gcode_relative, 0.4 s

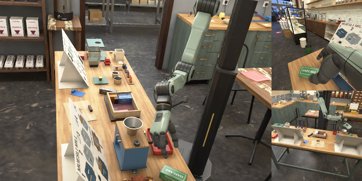R 59 743 136, -51 18 -84, 30 95 3, 45, tips 19 12 149, 19 100 150, 8 52 89, -13 48 79. Base. Camera 17 1594 883, 22 -84 -50, -94 -31 11

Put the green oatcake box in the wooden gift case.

G91 G1 X-10.1 Y17.5 Z-23.4 A-2.3 B-2.7 C7.0 S44.8
